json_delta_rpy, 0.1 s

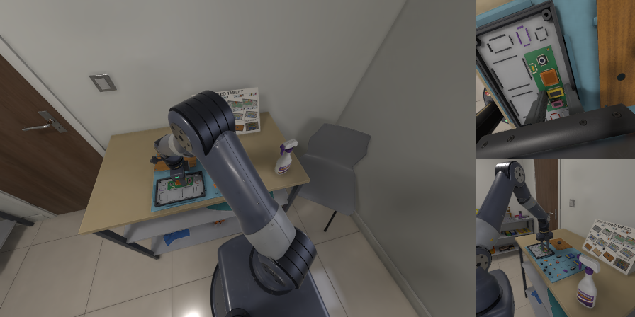R 468 276 28, 0 0 -100, 100 -1 0, 32. Base. Camera 15 136 675, 61 -16 -77, -25 -97 0

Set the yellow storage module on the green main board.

{"arm": {"position": {"x": -0.3, "y": 0.0, "z": 4.1}, "grip": 0.37}}
